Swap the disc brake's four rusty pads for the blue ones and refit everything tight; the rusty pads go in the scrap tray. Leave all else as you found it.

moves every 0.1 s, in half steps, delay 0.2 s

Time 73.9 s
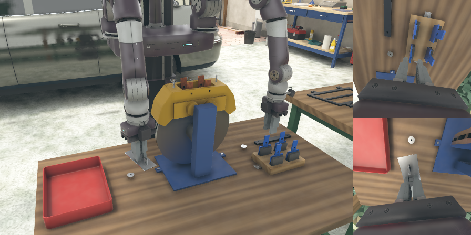C527 R470638433500600501582500557011e461518464 L590636488500600500537500407024e573514511

R490606494498528499500
R493594496498520499500
R498574499498512499500
R501552503
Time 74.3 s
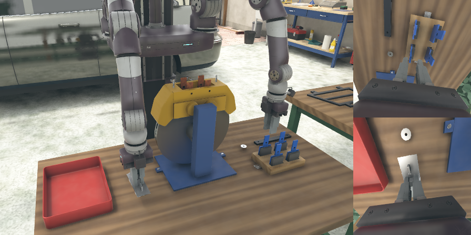C527 R468659431500600501592500540011e459540463 L590636488500600500537500407024e573514511

R501532503
R501522503
R502518501
R500512500
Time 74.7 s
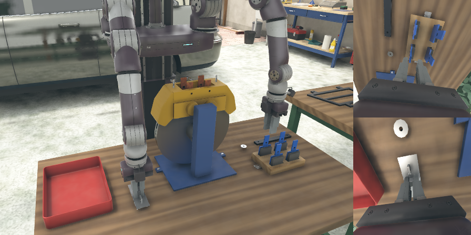C527 R468668431500600501593500538011e459550464 L590636488500600500538500407024e573514511

R499504502
hold
hold
hold
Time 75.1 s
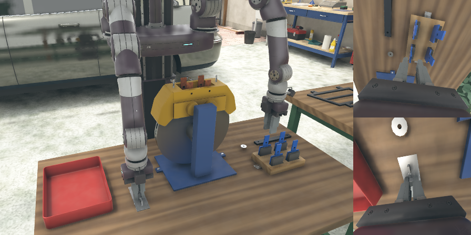C527 R468669431500600500592500538011e459551465 L590636488500600500538500407024e573515511

R499502502498500499511 L492506502500498500500
R497500501 L489516503500496500500
R497498501 L492530502
R499494502 L496536503
R501478503 L498538503
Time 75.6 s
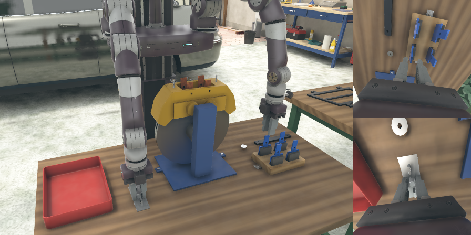C527 R468670431500600500593500538022e459551465 L589640488500600500539500408024e573518511

R501462503 L499530502
R499446502500498500500 L499516502
R499436502502494501500 L499504502
R502418505502488501500 L499498502498500499500
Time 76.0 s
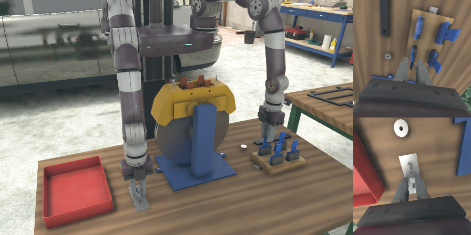C527 R468663431500600499592500538022e459543463 L589647489500600500539500408024e573524510

R506402510500480500500
R512394516500472500500
R516390520502466501500 L499498502
R519390524502464501500
